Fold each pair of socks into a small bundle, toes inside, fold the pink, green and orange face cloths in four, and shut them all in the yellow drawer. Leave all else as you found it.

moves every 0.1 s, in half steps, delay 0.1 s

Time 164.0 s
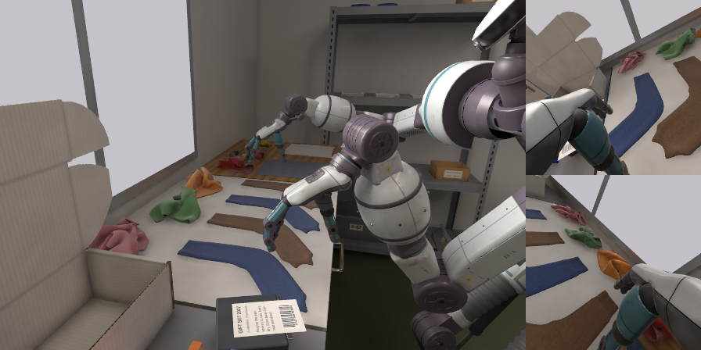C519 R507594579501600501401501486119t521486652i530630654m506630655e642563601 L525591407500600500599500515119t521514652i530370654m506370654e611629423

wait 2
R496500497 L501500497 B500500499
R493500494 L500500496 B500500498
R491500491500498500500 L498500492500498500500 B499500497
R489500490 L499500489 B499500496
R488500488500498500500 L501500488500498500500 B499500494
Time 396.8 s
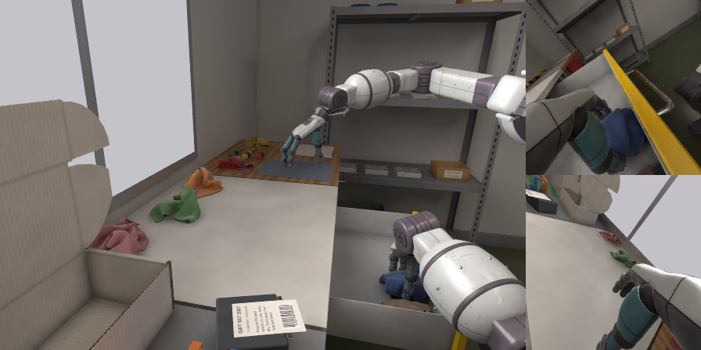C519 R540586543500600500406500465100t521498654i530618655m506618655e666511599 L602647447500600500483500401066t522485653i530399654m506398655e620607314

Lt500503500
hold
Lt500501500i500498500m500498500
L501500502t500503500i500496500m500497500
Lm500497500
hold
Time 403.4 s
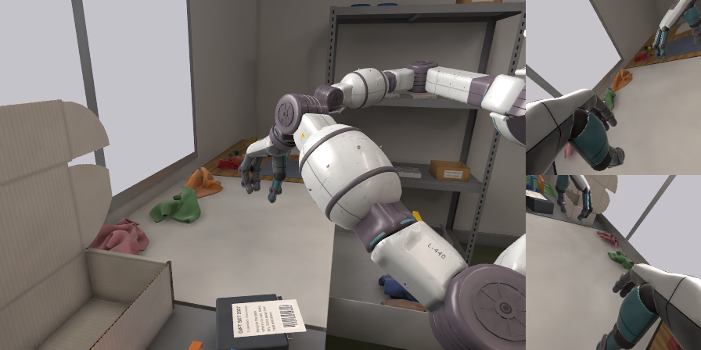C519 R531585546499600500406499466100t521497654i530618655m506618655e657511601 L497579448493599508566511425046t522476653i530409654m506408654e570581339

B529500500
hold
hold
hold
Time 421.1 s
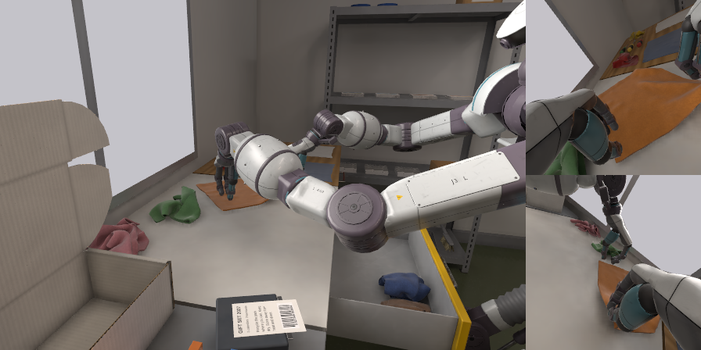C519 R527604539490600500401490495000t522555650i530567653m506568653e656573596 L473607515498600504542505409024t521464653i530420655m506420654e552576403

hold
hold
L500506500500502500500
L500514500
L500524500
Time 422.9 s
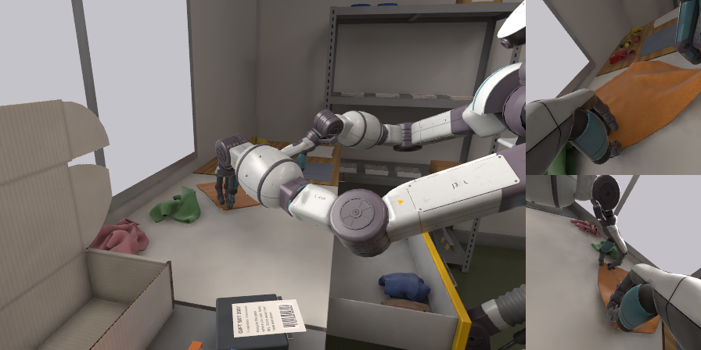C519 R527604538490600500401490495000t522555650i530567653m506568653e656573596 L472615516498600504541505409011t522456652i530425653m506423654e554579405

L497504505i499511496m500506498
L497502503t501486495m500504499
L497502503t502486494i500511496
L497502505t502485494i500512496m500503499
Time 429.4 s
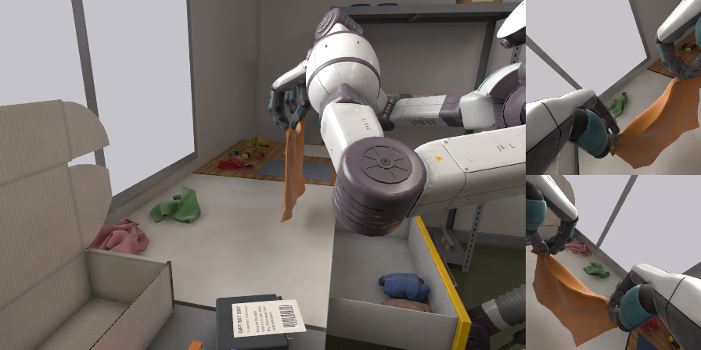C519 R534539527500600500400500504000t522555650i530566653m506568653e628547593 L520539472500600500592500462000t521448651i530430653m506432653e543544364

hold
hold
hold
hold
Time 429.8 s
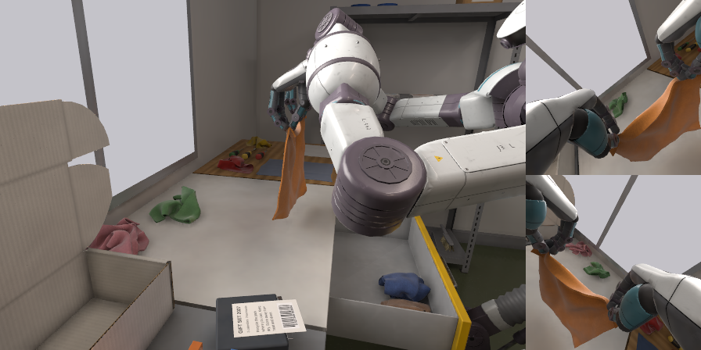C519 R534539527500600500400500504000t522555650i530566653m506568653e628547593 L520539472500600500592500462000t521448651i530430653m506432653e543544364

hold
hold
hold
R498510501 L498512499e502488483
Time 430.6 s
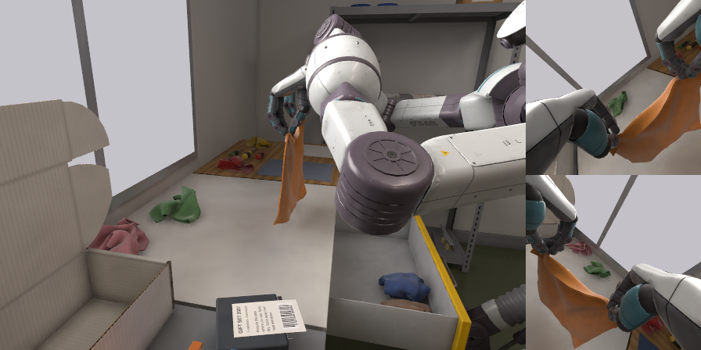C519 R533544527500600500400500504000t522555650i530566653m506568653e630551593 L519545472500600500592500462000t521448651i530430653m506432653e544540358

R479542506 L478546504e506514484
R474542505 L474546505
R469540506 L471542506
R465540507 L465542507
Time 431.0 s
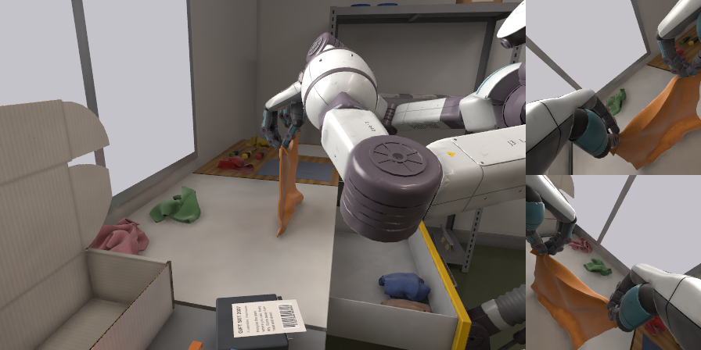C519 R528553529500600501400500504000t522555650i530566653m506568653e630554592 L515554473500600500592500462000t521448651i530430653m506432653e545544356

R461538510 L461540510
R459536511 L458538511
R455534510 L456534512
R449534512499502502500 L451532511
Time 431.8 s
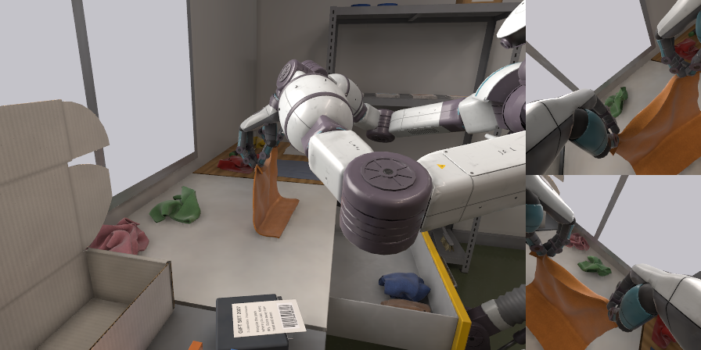C519 R511567533500600500400500505000t522555650i530566653m506568653e625560587 L497568477500600500592499462000t521448651i530430653m506432653e545549360

hold
hold
hold
hold
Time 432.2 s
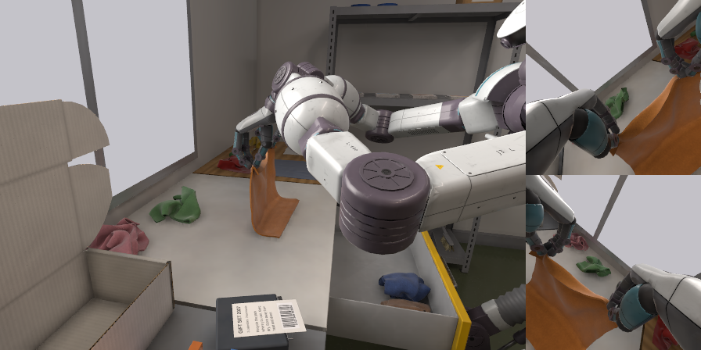C519 R510567533500600500400500505000t522555650i530566653m506568653e624560587 L496568477500600500592500462000t521448651i530430653m506432653e545549360

L498500501
hold
R500500500
hold
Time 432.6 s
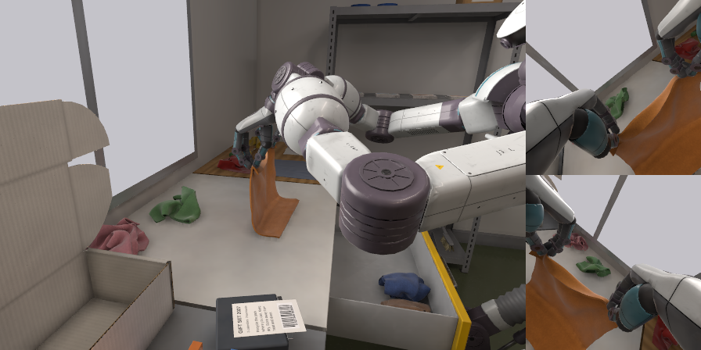C519 R510567533499600500400499505000t522555650i530566653m506568653e624560587 L496568478500600500592500462000t521448651i530430653m506432653e545549360

R488506503 L486506504
R473514507 L467516507
R459526511 L451530511
R456534512 L443540513
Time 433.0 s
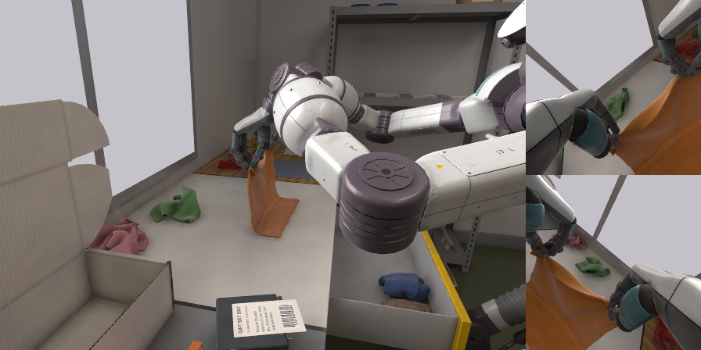C519 R507569534500600500400500505000t522555650i530566653m506568653e622561585 L492570478500600500592500462000t521448651i530430653m506432653e545550362

R465542509 L453546511
R479544508e499510496 L468548504e502516506
R498548501500502500500 L491548498500498500500e505518495
R514550496 L506548492499498498500e507520488
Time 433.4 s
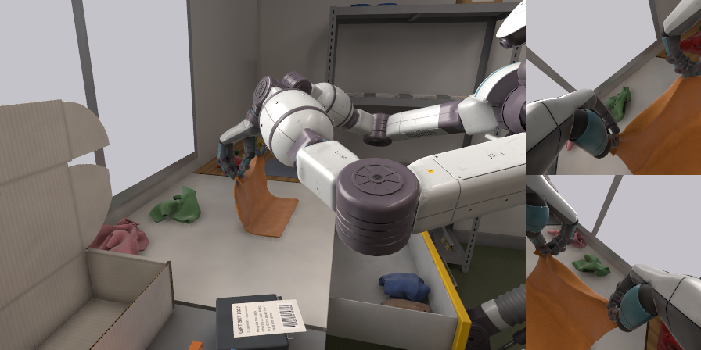C519 R501577536500600500400500505000t522555650i530566653m506568653e622564584 L484579480501600499592499462000t521448651i530430653m506432653e545553364

R529554492499506498500 L521552486499496496500
R539556490501508496500 L530554482498496494500
R548554485500508494500 L538550479498496492500
R552548484500506494500 L540542481497496490500
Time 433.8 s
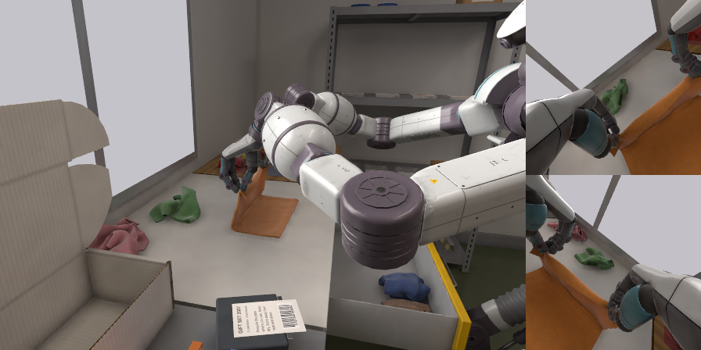C519 R507588534502600500400502509000t522555650i530566653m506568653e627569586 L488589477504600499593496464000t521448651i530430653m506432653e547559360

R557544487498504494500 L547538481495496491500
R559542488498504494500i499486494 L549536481495496491500
R560540486498504494500m500494497 L551536480495496491500e511514478
R556540485501504496500 L547534481497498490500e509510479
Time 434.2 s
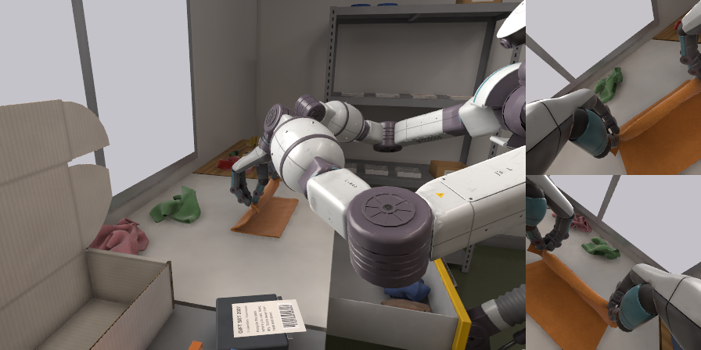C519 R520598531506600499401506512000t521555650i529567653m506568653e635572588 L499598473510599497594489467000t521448651i530430653m506432653e549563357

R546538488501504496500 L539534483498498492500
R537540490 L529536486497498495500
R526538495e522506506 L520534490497498497500
R518538497e520506505 L512534493498498499500
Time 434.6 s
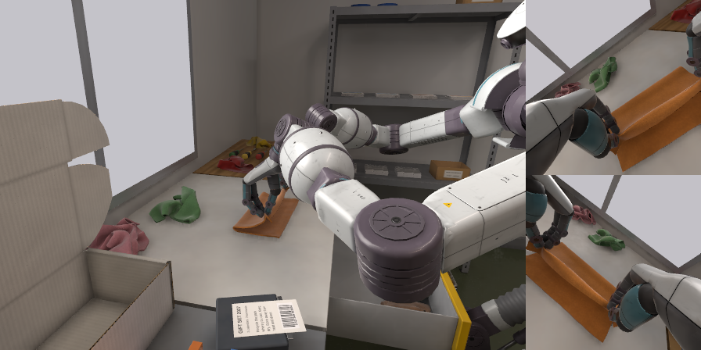C519 R528605528507600499401507514000t521555650i529567653m506568653e641575590 L506605470514599495594485469000t521448651i530430653m506432653e551566354

R512536499e515508502 L509534495500496500500
R510536497e513512501 L507536496
R504530499 L503528497
R502522501 L499520498
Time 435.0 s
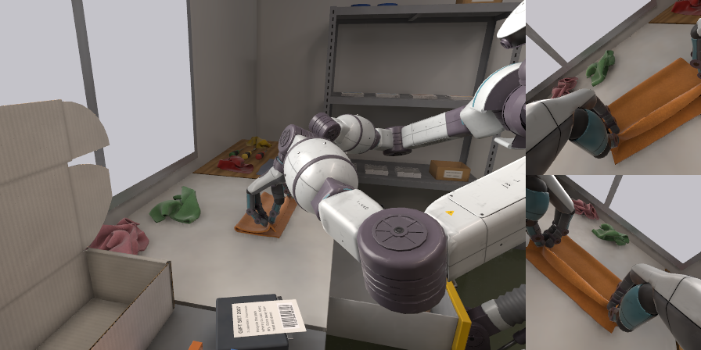C519 R530612528507600499401507514000t521555650i529567653m506568653e644577590 L508611470514599496594485470000t521448651i530430653m506432653e553569352

R501512502 L499510498
hold
R499504502
hold
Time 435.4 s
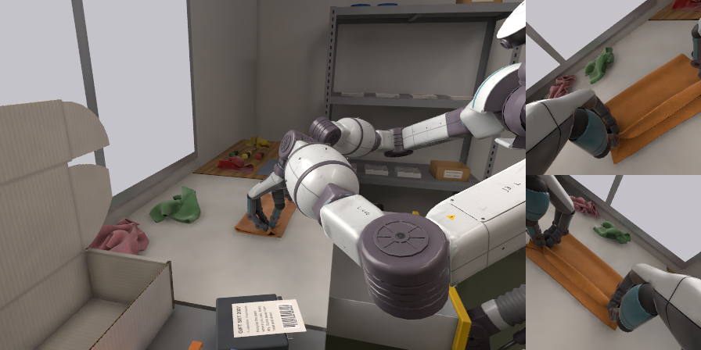C519 R530613527507600499401507514000t521555650i529566653m506568653e644577590 L508613469514599496594485470000t521448651i530430653m506432653e553570352

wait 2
Rt503515494i500488495m501495498 Lt502484494i499513496
R501502502t502504498i500495498m500499499 Lt501494498i500507498m500501500
Rt501492502i501504501m500504501 Lt500505501i500499500m500496501
Rt500488503i500507501m500505501 Lt500509502i500496501m500495502
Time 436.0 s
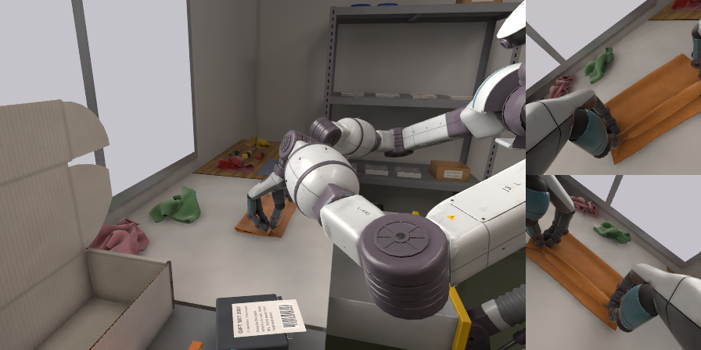C519 R530614527507600499401507514000t521553650i530567653m506569653e644577590 L508613469514599496594485470000t521450651i530430654m506431653e553570352

Ri500508502m500505502 L500500500t500509502m500495501
Rm500503501 Li500497501m500498501
Rt500496500i500507501m500505500 Lt500505500i500496500m500496500
R500498500t500497500i500507500 Lt500503500i500497500m500497500
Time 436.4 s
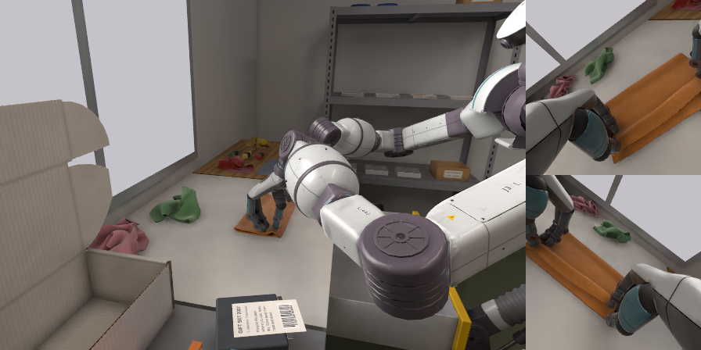C519 R530614528508600500401508514012t521542653i530574655m506575655e644577590 L508613469514599496594485470012t521459653i530426655m506426654e553570352

R502498499m500503500 L502498499i500497500m500497500
Rt500496500i500507500m500505500 Lt500503500i500496500m500496500
R504498499t500496500 L504498499t500504500
Rt500494500i500507500m500506499 L504498499t500505500i500495500m500495500
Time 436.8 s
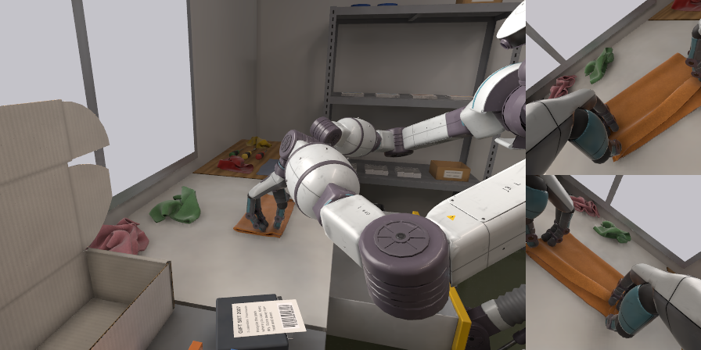C519 R531613528508600500401508514023t521538653i530582655m506582655e644577590 L508612469514599496594485470021t521462653i530421654m506421654e553570352

R504498499i500504500 Lt500503500i500498500m500498500
Rt500496500i500504500m500501500 L502498499t500503500i500497500m500497500
R502492501498498501500 L502492499i500498500
R501482502499494502500 L502482499501500502500
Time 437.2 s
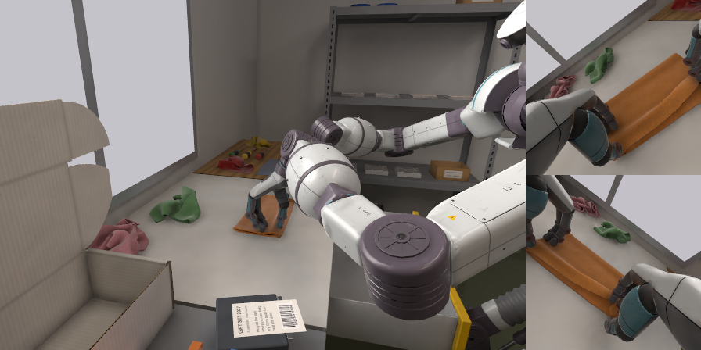C519 R531612528507600499401507513032t521533653i530587654m506584654e645577590 L509611469514599496594485470028t521466653i530417654m506417654e553570352

R501468502501488504500t501498500 L499470498501502504500
R498456501502482506500i500498500 L499460498501504504500
R496454501500478506500t500498500i500498500m500501500 L499454496501504504500
R497462503499476504500 L498456494502504506500e495476491
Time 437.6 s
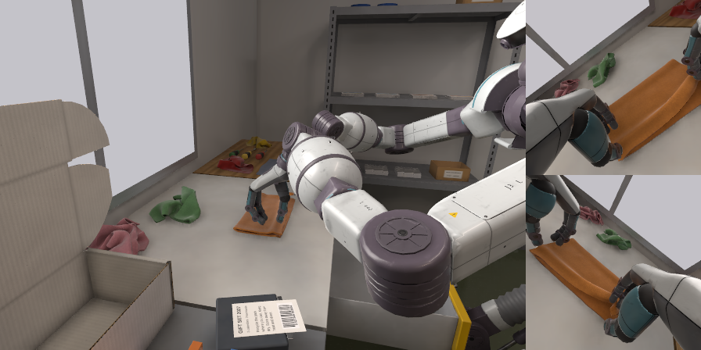C519 R530604528504600500400504501033t521531653i530586654m506585654e646574592 L509603469511599496594489468029t521467653i530417654m506417654e552567351

R497476505499474502500m500502500 L496462493502506506500e497476488
R495486505499474502500m500501500 L494466493501506504500
R493494504499474502500t500499500i500501500m500501500 L494470491501506502500
R491494505499474502500 L493470489501504504500
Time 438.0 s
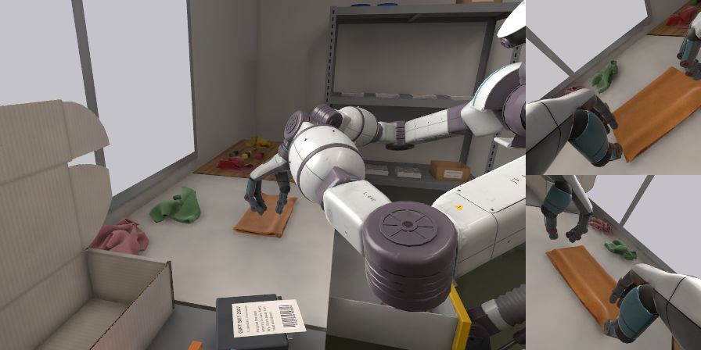C519 R530602529502600501401502485034t521531653i530585654m506586654e647571594 L508597467508600497593491465029t521467653i530417654m506417654e552563349

R493494504499472502500t500498500m500501500 L490470486501504504500
R493496506499472502500 L489472482503504503500
R491496506499470502500i500501500m500501500 L486472479502506501500
R491496506499470502500 L486474477501506502500
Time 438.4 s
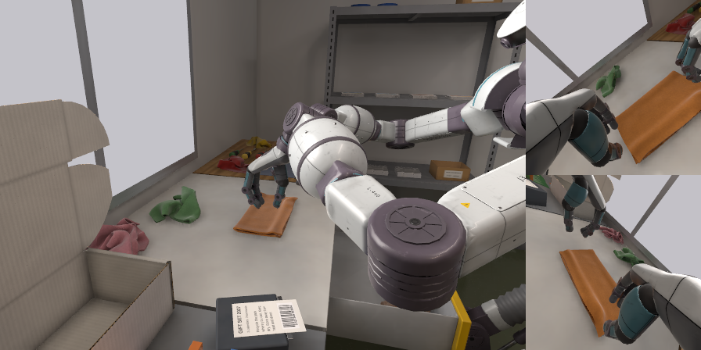C519 R528600530500600500407500463037t521529653i530587654m506587654e648569595 L505591463505600498592494461029t521467653i530417654m506417654e553561345

R489496505499470502500i500501500m500501500 L483474476501506504500
R489498507499470502500 L483476474
R487496506498470501500t500499500i500501500m500501500 L480476470503504503500e507482471
R488496507500468500500 L477476469502506501500
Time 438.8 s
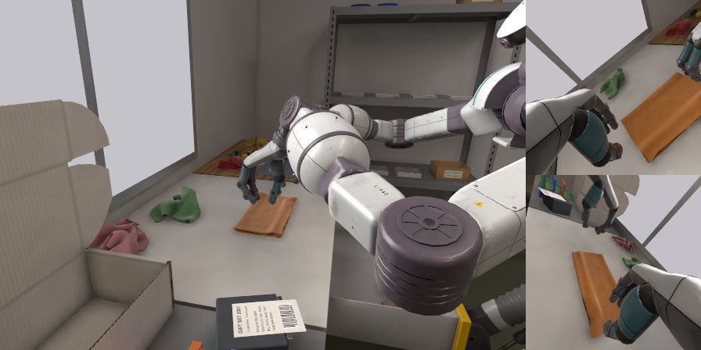C519 R526600531499600499416499446038t521529653i530587655m506588655e646569594 L502586459503600498591496458029t521467653i530417654m506417654e554558340

R487498506500466500500t500498500i500501500m500501500e480494495 L476478465501506502500
R487498506499466502500 L476480463501506502500
R486498508498466501500i500501500 L473482460501506504500
R486498508498466501500 L473484460502506501500
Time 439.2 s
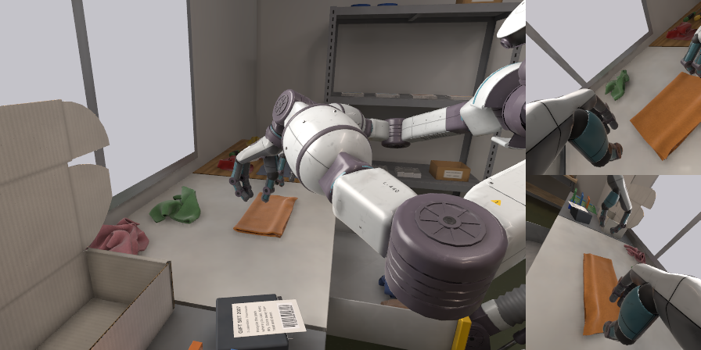C519 R523599532498600498433497426041t521527653i530589655m506589655e642568593 L496582451501600499589499454029t521467653i530417654m506417654e556555334

R484500509500466500500i500501500m500501500 L470486456502504501500
R484500509500464500500 L470490456501504502500
R482500509500464500500t500499500i500501500m500501500 L469492453501506502500
R484498509500462500500 L466492451500506500500e516488467
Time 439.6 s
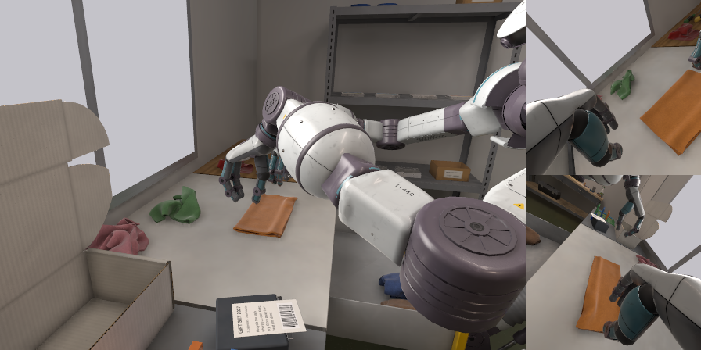C519 R520599534498600497453496412042t521527653i530590655m505590655e635569589 L490580442500600500587500450029t521467653i530417654m506417654e559554328

R485500506500466500500 L469496454502506499500e514486469
R487500506500474500500 L476496465e511492478
R491502505500484500500 L486500479
R497500503 L494498491
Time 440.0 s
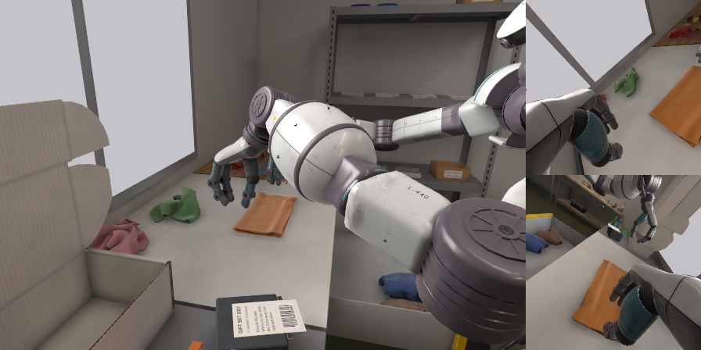C519 R517599535498600496469495405043t521527653i530590655m505590655e628569586 L486579435500600500586500449029t521467653i530417654m506417654e561552323

R501498502500498500500
hold
R500500500
R498504499
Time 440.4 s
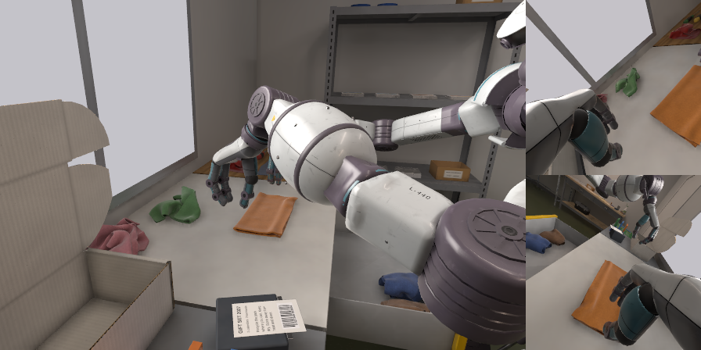C519 R518599535498600496469495405043t521527653i530590655m505590655e628569586 L486579435500600500586500449029t521467653i530417654m506417654e561552323

R495514497
R490526494500498500500
R488540493
R486548493498498501500
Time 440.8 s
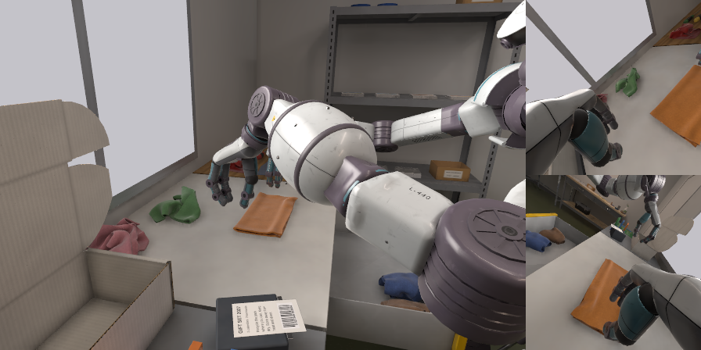C519 R516603534499600496470495405043t521527653i530590655m505590655e627571584 L486579435500600500586500449029t521467653i530417654m506417654e561552323

R491550496e498514492
R496544499
R498536501
R500534500
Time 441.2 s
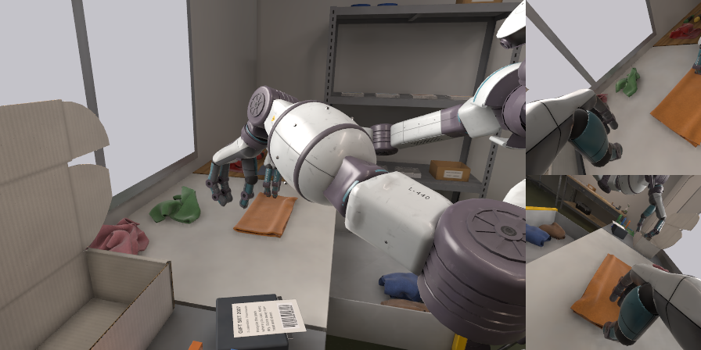C519 R515613534498600495470495405043t521527653i530590655m505590655e627574583 L486579435500600500586500449029t521467653i530417654m506417654e561552323

R500524500
R500516500
R500508500
R500506500
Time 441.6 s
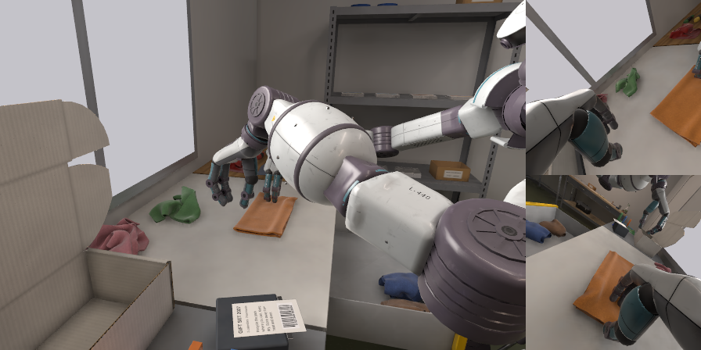C519 R515616534498600495470494405042t521527653i530590654m506589654e627575582 L486579435500600500586500449029t521467653i530417654m506417654e561552323

Rt501499501
hold
Rm501501500
Rt500501500i500499500m500499500
R499506498t500503499
R499506496t500509498i500496499m500498499
R498504494t501517497i500490498m500495499
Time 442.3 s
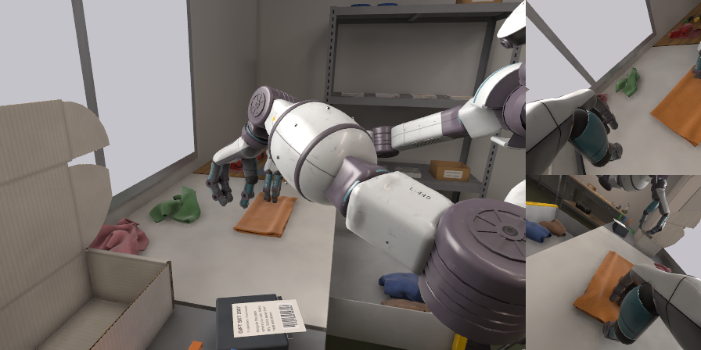C519 R515616533498600495470494405036t521531652i530588654m506588653e627576582 L486579435500600500586500449029t521467653i530417654m506417654e561552323

R497504495t502523494i500485497m500493498
R497504497t502521494i500485497m500492499
R499504496t501515496i500488498m500493499
R499502496i500491498m500494500
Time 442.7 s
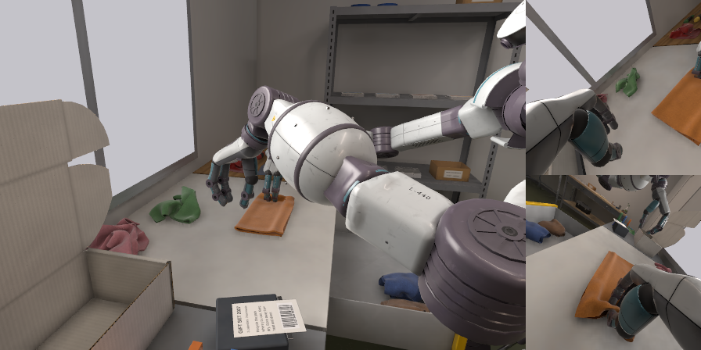C519 R514616532498600495470494405008t523550648i530577653m506580652e626576582 L486579435500600500586500449029t521467653i530417654m506417654e561552323

R498502494t501509497i499490497m500495499
R498504494t501510497i499489497m500495499
R498504494i499488497m500495499
R498504494t502511496i500487496m500495499
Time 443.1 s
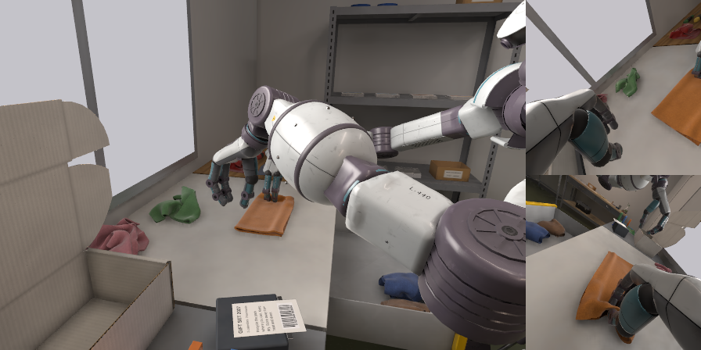C519 R514616531498600495470494405004t522551649i529575653m506576652e626576581 L486579435500600500586500449029t521467653i530417654m506417654e561552323

R498504494t502512496i500487496m501495499
R498504494t502513496i500487496m501495499
R498504494
R498504494t502514495i500486495m500494498
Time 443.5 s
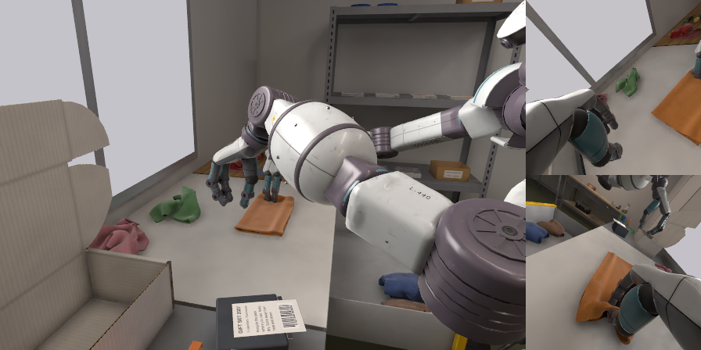C519 R514616530498600495470494405003t522551649i530575654m506574653e626576581 L486579435500600500586500449029t521467653i530417654m506417654e561552323

R498504494i500485495
R497504495t502514495m500494498
R497504495t502515495
Rm500494498
